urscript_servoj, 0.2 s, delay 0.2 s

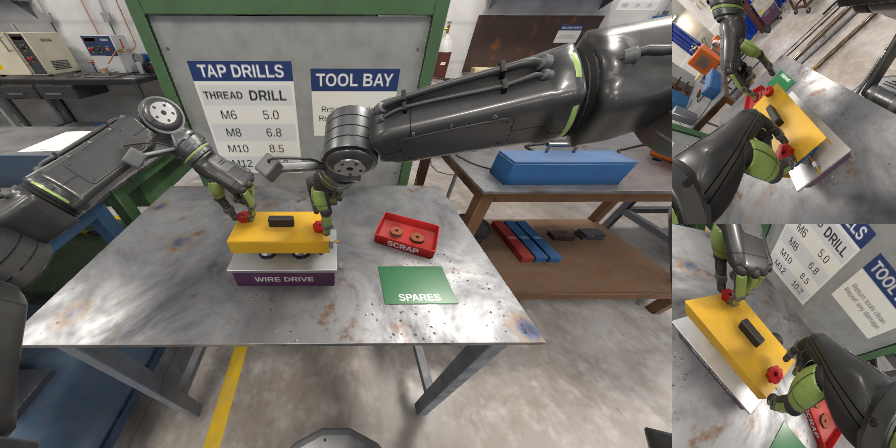R joints 131 15 -116 103 91 -53 71, 476 34 1023, 0 0 -100, 94 33 0, 38, tips 15 11 124, 15 83 125, 6 44 73, -10 42 63, -22 40 57. L joints 92 44 -74 71 121 -93 -65, 512 216 1002, -1 -2 -100, 14 99 -2, 9, tips 17 -31 123, 17 -66 124, 7 -45 63, -10 -43 56, -22 -42 51. Torso joints 341. Base. Head 0 40. Camera 107 3 1319, 77 0 -64, 0 -100 0
servoj([2.2937, 0.2560, -2.0234, 1.7924, 1.5876, -0.9292, 1.2382]) # right
rq_move(155) # right
set_thumb([0.015, 0.011, 0.124]) # right
set_index([0.015, 0.083, 0.125]) # right
set_middle([0.006, 0.044, 0.073]) # right
set_ring([-0.010, 0.042, 0.063]) # right
set_little([-0.022, 0.040, 0.057]) # right
servoj([1.6094, 0.7652, -1.2941, 1.2354, 2.1198, -1.6216, -1.1395]) # left
rq_move(231) # left
set_thumb([0.017, -0.031, 0.123]) # left
set_index([0.017, -0.066, 0.124]) # left
set_middle([0.007, -0.045, 0.063]) # left
set_ring([-0.010, -0.043, 0.056]) # left
set_little([-0.022, -0.042, 0.051]) # left
set_torso([0.341])
set_base([0.000, 0.000, 0.0000])
set_head([0.0002, 0.6983])

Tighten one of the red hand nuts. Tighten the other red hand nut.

servoj([2.2938, 0.2572, -2.0245, 1.7946, 1.5861, -0.9280, 1.2394]) # right
rq_move(154) # right
set_middle([0.006, 0.044, 0.074]) # right
set_ring([-0.010, 0.041, 0.065]) # right
set_little([-0.022, 0.040, 0.060]) # right
servoj([1.6082, 0.7650, -1.2936, 1.2370, 2.1190, -1.6198, -1.1381]) # left
rq_move(254) # left
set_thumb([0.016, -0.070, 0.103]) # left
set_index([0.023, -0.023, 0.100]) # left
